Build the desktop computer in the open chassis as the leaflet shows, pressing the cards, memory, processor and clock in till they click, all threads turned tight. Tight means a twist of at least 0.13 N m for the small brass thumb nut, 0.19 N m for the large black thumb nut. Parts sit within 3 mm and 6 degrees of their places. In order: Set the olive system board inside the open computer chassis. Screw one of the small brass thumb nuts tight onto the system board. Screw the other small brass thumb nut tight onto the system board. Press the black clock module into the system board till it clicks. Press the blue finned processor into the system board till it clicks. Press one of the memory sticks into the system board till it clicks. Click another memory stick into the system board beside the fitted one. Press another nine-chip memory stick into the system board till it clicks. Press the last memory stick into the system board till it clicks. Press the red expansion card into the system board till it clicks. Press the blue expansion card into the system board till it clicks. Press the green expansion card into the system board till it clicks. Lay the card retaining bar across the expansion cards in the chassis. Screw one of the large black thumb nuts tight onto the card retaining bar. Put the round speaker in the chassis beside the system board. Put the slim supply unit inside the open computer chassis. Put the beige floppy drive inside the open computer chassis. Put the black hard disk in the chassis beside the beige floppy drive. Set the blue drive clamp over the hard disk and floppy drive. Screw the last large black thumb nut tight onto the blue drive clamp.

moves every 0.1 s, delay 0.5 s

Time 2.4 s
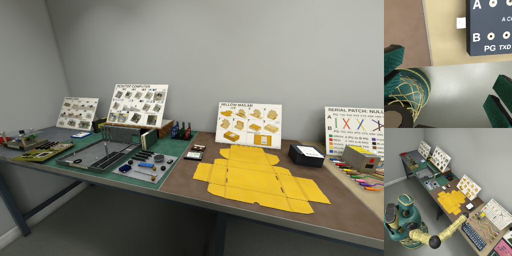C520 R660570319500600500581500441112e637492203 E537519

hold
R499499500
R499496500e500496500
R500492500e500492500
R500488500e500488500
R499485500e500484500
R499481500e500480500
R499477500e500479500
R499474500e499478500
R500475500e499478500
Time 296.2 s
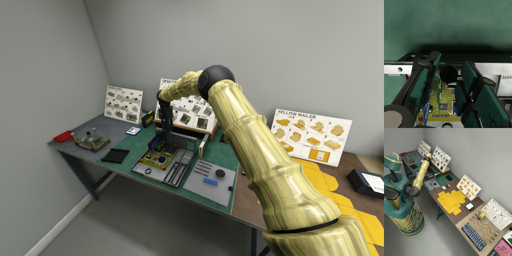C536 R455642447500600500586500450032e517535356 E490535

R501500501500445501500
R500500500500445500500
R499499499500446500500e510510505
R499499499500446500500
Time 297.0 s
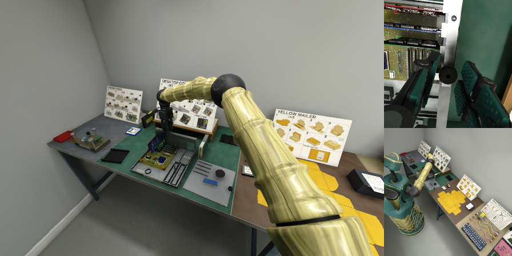C536 R455642447500600499543500590032e528543361 E490535

R501500500500448501500
R500500499500448501500e511509503
R500500499500448500500
R500500500500448500500e509514504
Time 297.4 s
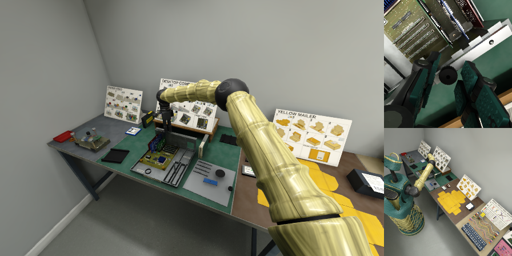C536 R454642447501600500463501593032e532547363 E490535

R499500500500447500500e512521505
R500500500500448500468e516530506
R501500500500464500500
R501500500500485501500e506511503
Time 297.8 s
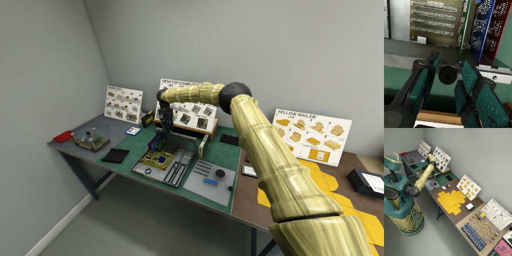C536 R455642447500600500408500539032e536551365 E490535

hold
hold
hold
R499499499500522500500e489477496
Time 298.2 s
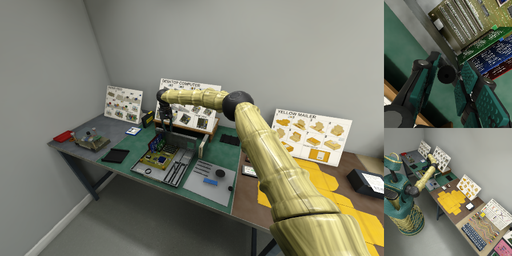C536 R455642447500600500406500465028e541560367 E490535

R499499499500544500500e483465493
R499499499500552500500
R499499499500553499500
R499499500500553499500
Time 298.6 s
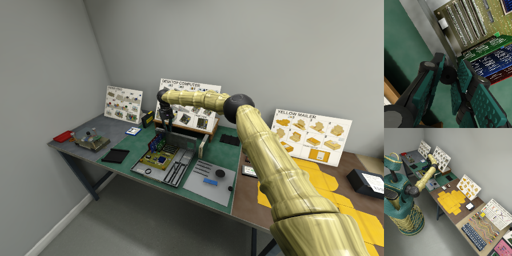C536 R455642447500600500409500459021e542563367 E490535

R499499499500552499500
R499499499500552499500e493493497
R499499499500552499500
R500499499500553500500
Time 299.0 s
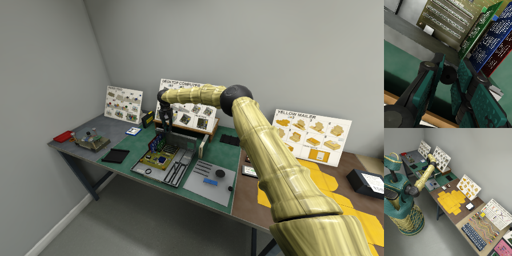C536 R455642447500600500402500519021e538553366 E490535

R499499499499554500500
R499499499499554499500e490493496
R499499499499554499500
R499499499499555500500
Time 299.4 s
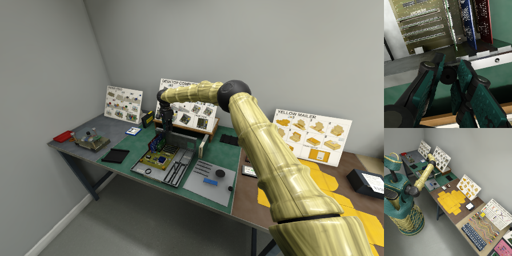C536 R455642447500600500445500583021e535549364 E490535

R499499499499555500500e489493496
R499499499499555500500
R499499499499555500500
R499499499499554500500e490493495
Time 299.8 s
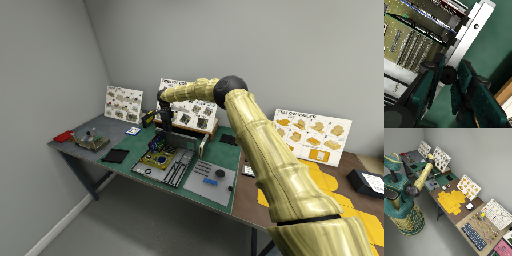C536 R455642447500600500522500597021e531545362 E490535

R499499499499554500500
R499499499499555500500
R499499499500555500500e487493494
R499499499500555500500
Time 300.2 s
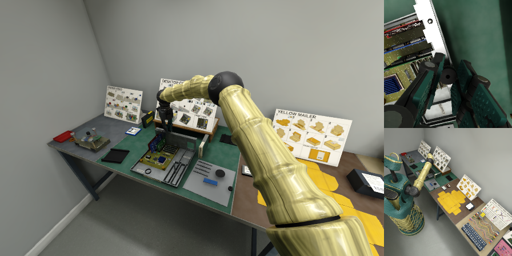C536 R455642447500600500587500549021e526541360 E490535

R499499499499556500500
R498499499499557500500
R498499499499557500500e484494492
R498499499499558500500
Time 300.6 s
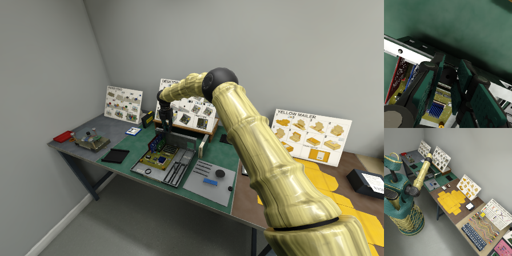C536 R455642447500600500595500469021e520538358 E490535

R498499499500544500500
R498499499500521500500
hold
hold
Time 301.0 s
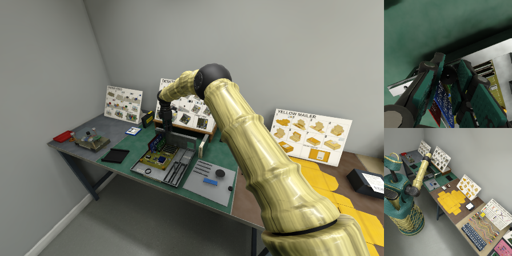C536 R455642447499600500541500409021e514534354 E490535

R499499499500502500511
hold
hold
hold
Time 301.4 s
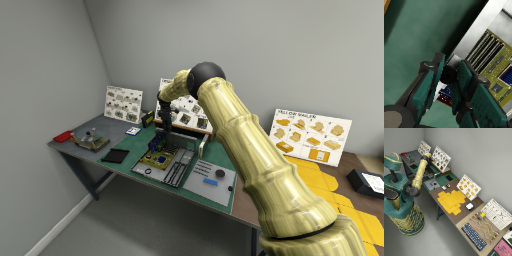C536 R455642447499600500493500400021e509533352 E490535

R500499500
R500496500
R501491500
R501484500
